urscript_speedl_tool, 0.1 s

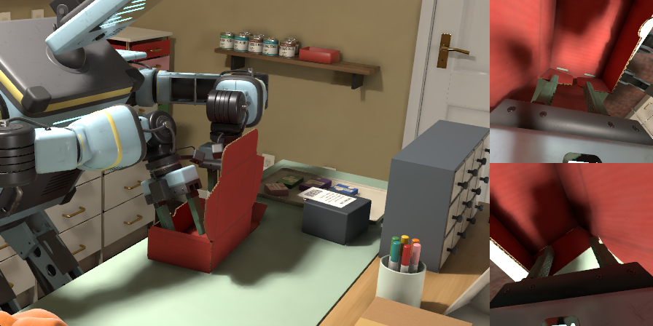R -79 555 1262, 37 89 -26, 75 -46 -49, 70. L -6 551 1440, 6 100 -3, -92 6 39, 49. Base. Camera 622, 2 31 95, 100 -6 0

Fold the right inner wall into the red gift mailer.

speedl(in_tool([-0.003, -0.038, 0.049, 0.02, -0.02, -0.14]), a=5) # right
rq_move(93) # right
speedl(in_tool([0.000, 0.000, 0.000, 0.00, 0.00, 0.00]), a=5) # left
rq_move(138) # left
set_base([0.000, 0.000, 0.00])
